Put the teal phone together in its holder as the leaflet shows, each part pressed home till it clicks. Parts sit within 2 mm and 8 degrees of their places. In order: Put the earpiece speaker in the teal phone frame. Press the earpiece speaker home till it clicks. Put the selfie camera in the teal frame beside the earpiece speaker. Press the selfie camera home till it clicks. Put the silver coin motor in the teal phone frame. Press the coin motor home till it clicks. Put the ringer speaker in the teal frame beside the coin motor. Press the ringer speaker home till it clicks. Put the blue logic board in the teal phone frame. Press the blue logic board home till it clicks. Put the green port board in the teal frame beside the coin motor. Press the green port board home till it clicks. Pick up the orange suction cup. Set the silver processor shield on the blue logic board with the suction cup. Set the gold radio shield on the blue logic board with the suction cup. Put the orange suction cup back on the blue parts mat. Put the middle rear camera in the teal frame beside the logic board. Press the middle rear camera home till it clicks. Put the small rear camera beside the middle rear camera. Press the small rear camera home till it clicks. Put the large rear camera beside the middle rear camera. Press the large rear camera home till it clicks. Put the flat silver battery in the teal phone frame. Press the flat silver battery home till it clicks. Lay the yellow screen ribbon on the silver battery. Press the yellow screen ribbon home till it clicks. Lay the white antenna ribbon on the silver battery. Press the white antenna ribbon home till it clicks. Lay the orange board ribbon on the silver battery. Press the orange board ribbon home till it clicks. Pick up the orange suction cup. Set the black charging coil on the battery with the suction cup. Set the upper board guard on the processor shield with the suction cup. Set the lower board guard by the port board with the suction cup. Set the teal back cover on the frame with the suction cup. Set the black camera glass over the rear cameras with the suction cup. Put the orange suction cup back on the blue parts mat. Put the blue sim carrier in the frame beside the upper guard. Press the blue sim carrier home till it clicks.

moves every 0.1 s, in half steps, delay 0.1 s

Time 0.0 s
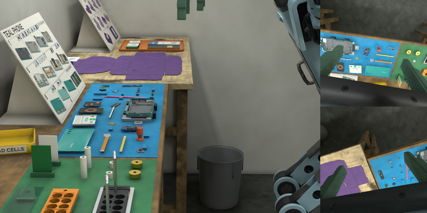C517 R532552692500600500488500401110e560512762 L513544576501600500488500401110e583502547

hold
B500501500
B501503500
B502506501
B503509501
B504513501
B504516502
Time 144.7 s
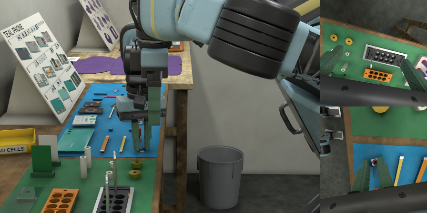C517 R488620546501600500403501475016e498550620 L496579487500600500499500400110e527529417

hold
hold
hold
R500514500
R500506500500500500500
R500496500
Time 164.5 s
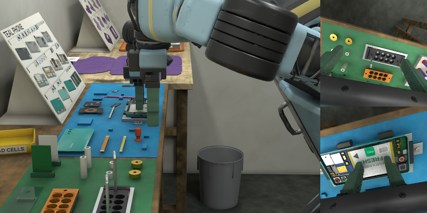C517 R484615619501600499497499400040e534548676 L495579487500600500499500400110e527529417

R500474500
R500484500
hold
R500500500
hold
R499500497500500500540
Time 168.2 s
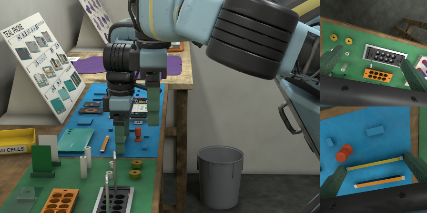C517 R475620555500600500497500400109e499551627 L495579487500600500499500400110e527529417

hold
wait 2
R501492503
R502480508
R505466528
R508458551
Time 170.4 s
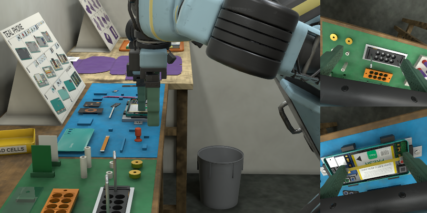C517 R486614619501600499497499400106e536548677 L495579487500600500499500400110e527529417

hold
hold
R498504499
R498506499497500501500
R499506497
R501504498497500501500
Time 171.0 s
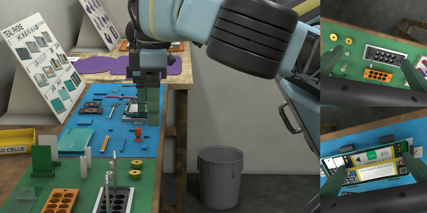C517 R486616619500600498497498400106e536548677 L495579487500600500499500400110e527529417

R500504500
hold
hold
R500500500500500500504
hold
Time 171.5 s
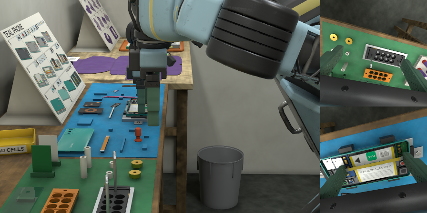C517 R486616619500600497497497400107e536549677 L495579487500600500499500400110e527529417

hold
hold
R500496500
R500492500
hold
R501500498503502499500
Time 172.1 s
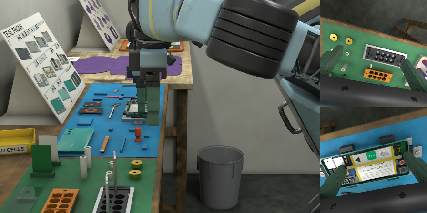C517 R486615619500600497497497400110e536548677 L495579487500600500499500400110e527529417

R501502498503502499481
R500502500503500499500
hold
R500500500
hold
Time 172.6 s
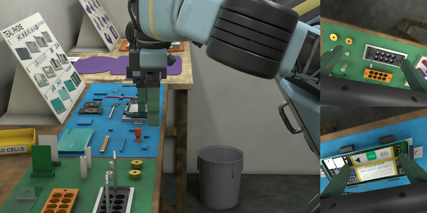C517 R486615619501600499496499400091e535548677 L495579487500600500499500400110e527529417

R500502500
R500506500
R500512500
R500518500
R500526500
R500530500
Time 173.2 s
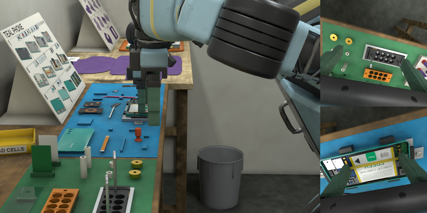C517 R486616619500600499496499400091e535549677 L496579487500600500499500400110e527529417

R500532500
R500528500
R500516500
R500500500
R500488500
R500476500500500500515
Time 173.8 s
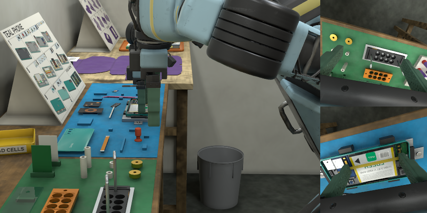C517 R486616619501600500496500400091e535549676 L496579487500600500499500400110e527529417

R501470498
R501474498
R500486500
hold
hold
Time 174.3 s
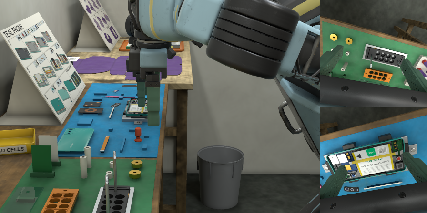C517 R486610619501600500496500400106e535547677 L495579487500600500499500400110e527529417

R490498501
R477500501
R447500500e471492481
R422502499500498500504e456492468 Le498508499
R409508501e449498460
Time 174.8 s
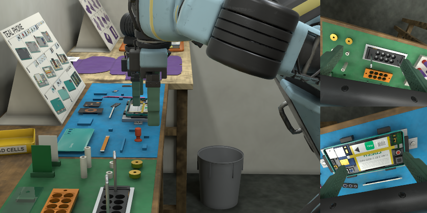C517 R480610619501600499496499400106e532546674 L495579487500600500499500400110e527529417

R414516502
R442528501
R468530500
R486524501
R496516500
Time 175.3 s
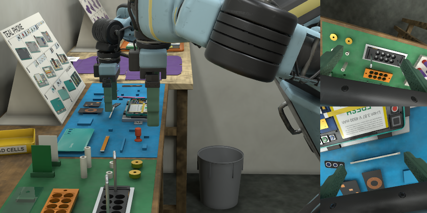C517 R462615619501600500497500400110e521548665 L495579487500600500499500400110e527530417

hold
hold
hold
R500506500
R500512500
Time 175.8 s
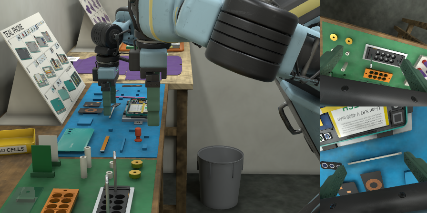C517 R461617619501600500497500400110e521549665 L495579487500600500499500400110e527530417

R501514498
R499510497499500502500
R499506497
R500502500
hold
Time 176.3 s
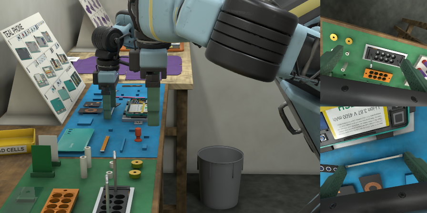C517 R461620619500600499497499400110e521550665 L495579487500600500499500400110e527530417

R500500500500500500494
hold
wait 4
R502494501
R506486501
R525476500
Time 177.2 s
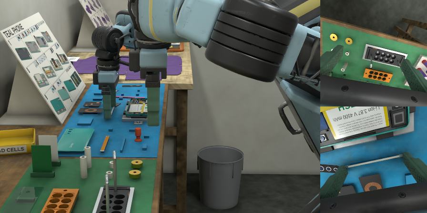C517 R462620619500600499497499400106e521550665 L495579487500600500499500400110e527530417

R548472500
R573480500
R590492503
R593500502e553494540
R584502502
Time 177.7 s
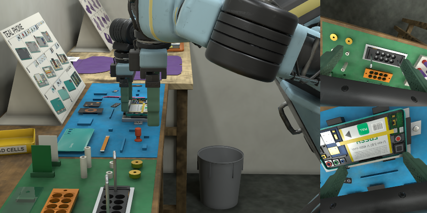C517 R477614619500600499497499400106e530548673 L495579487500600500499500400110e527530417

R558500499
R531502499
R512500500
hold
R500500500501500498500
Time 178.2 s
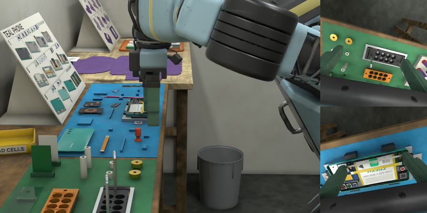C517 R490615619500600499497499400106e538548678 L495579487500600500499500400110e527529417

hold
hold
hold
R498504499497500501500
R498506499
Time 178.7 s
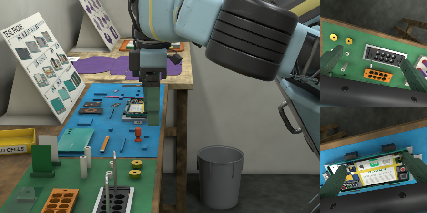C517 R490615619501600499497499400106e538548678 L495579487500600500499500400110e527529417

R499506502
R499506502
hold
hold
hold
R500500500499500502504
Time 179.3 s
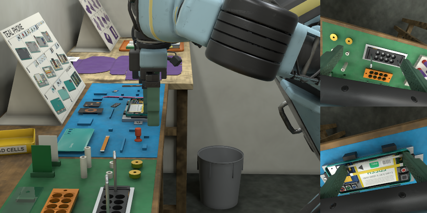C517 R490616619500600498497498400106e538549678 L495579487500600500499500400110e527529417

hold
hold
hold
R501498498
R501496498
R501496498501500498500
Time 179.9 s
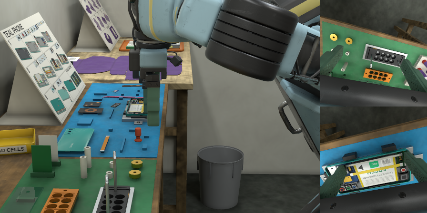C517 R490616619500600498497498400110e538549679 L495579487500600500499500400110e527529417

R501500498502500497500
hold
hold
R500500500500500500481
hold
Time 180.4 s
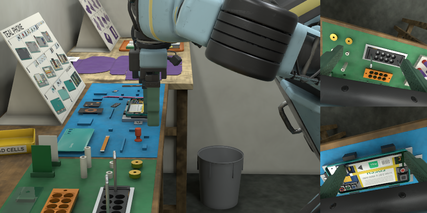C517 R490616619501600499497499400110e538548678 L495579487500600500499500400110e527529417

hold
hold
hold
R500504500
R500510500
hold
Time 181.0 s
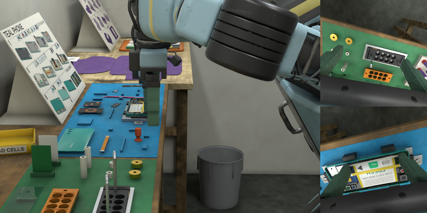C517 R490616619501600499497499400091e537549678 L495579487500600500499500400110e527529417

R499508502
R499512502
R499518502
R500526500
R500530500
R499532502
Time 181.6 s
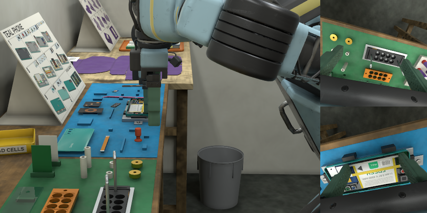C517 R490616619501600499497499400091e537549678 L496579487500600500499500400110e527529417

R499530502
R499516502
R500500500
R500488500
R500476500499500502516
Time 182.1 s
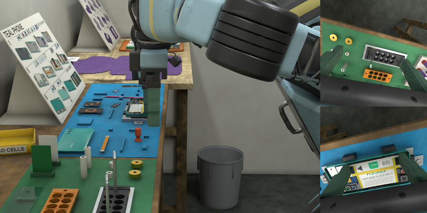C517 R490616619502600499497499400091e537549678 L495579487500600500499500400110e527530417

R501472498
R500474500
R500484500
hold
hold
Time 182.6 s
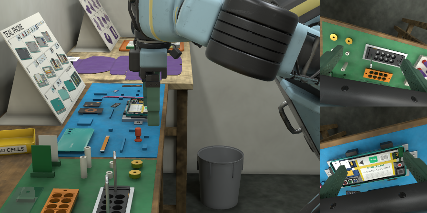C517 R490610619501600499497499400107e538547678 L495579487500600500499500400110e527529417

hold
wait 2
R495500493
R491500479e477490484
R481500452
R471500426500500500503
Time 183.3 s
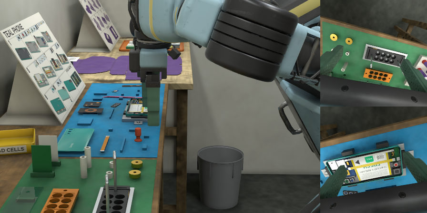C517 R489611616501600499497499400107e536546677 L495579487500600500499500400110e527530417

R464500410
R461500407
R462500405e430494425
R465500404e436492422
R464500406e441496418 Le502494501
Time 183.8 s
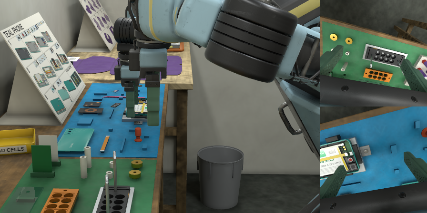C517 R479610591501600499497499400110e517545660 L495579487500600500499500400110e527530417

R462500405501500503500e447500415
R462500405e452504411
R463502408e459504410
R465508411e468506415
R469512420
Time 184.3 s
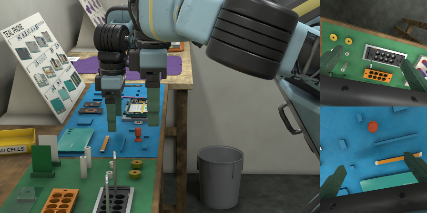C517 R469611566501600500497500400110e503545636 L495579487500600500499500400110e527529417

R479524444
R487526470
R496522491
R498514499
hold
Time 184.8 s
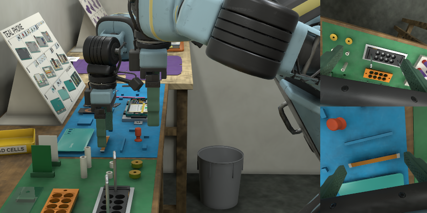C517 R465616555501600500497500400110e499549623 L495579487500600500499500400110e527529417

hold
hold
R499508502
R499514502
R500516500
R498512499
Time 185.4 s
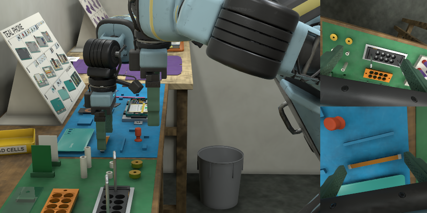C517 R464618556500600500497500400110e499550623 L495579487500600500499500400110e527529417

R498508499
R500504500
hold
hold
R499500502500500500494
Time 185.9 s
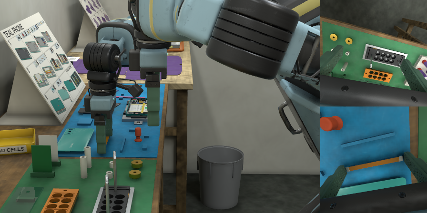C517 R464620555500600500497500400110e499551622 L495579487500600500499500400110e527529417

hold
R500500500
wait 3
R500492500
R503482506
R511472529
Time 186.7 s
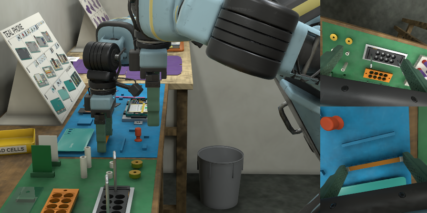C517 R464619556500600500497500400106e499551622 L495579487500600500499500400110e527529417

R521470556
R529480579
R536492594
R539500601e542490593
R539500601
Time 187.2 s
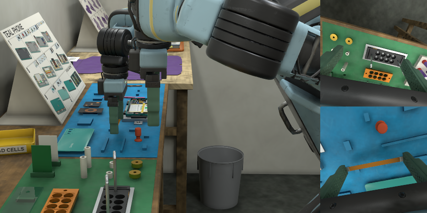C517 R472614575500600499497499400106e504547640 L495579487500600500499500400110e528529417

R539500601
R539500601
R538500602
R539500601e576498578
R537500597
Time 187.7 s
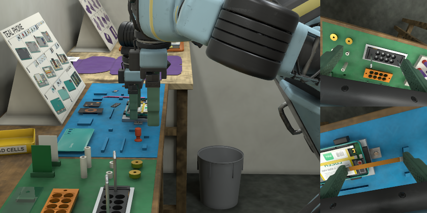C517 R481614599500600499497499400106e520547664 L495579487500600500499500400110e528529417

R535500589
R525504565
R514504536
R505504515
hold
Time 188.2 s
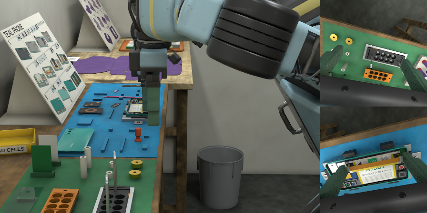C517 R489614619500600499497499400106e537548678 L495579487500600500499500400110e528529417

hold
R500500500
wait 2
R500502500
R498506499
R498506499501498503500
R498504499
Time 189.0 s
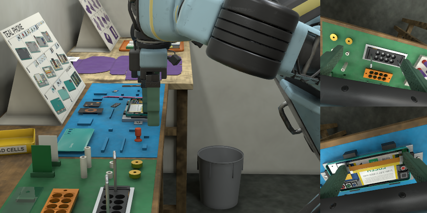C517 R489615619500600500497500400106e537548678 L495579487500600500499500400110e527529417

hold
hold
hold
R500500500500500500504
hold
hold
